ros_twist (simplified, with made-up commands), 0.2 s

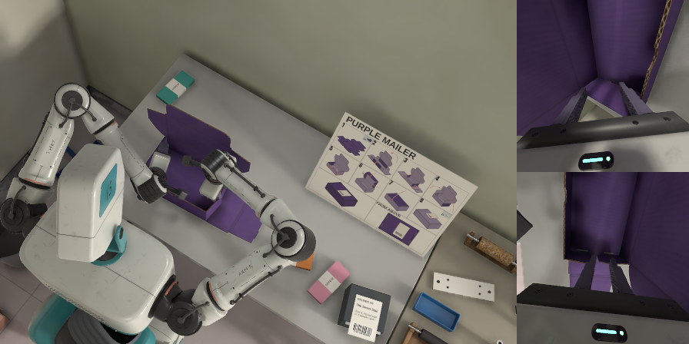R 431 -110 77, 17 1 -99, 98 3 17, 32. L 427 102 59, 60 35 -72, -75 -7 -66, 78. Base. Camera -180 -405 1686, 40 13 -91, 49 -87 9

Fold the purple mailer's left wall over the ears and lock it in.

right_twist: {linear: {x: 0.000, y: 0.000, z: 0.000}, angular: {x: 0.00, y: 0.00, z: 0.00}}
right_gripper: {position: 0.032}
left_twist: {linear: {x: 0.000, y: 0.000, z: -0.002}, angular: {x: 0.00, y: 0.00, z: 0.00}}
left_gripper: {position: 0.080}
cmd_vel: {linear: {x: 0.000, y: 0.000}, angular: {z: 0.00}}
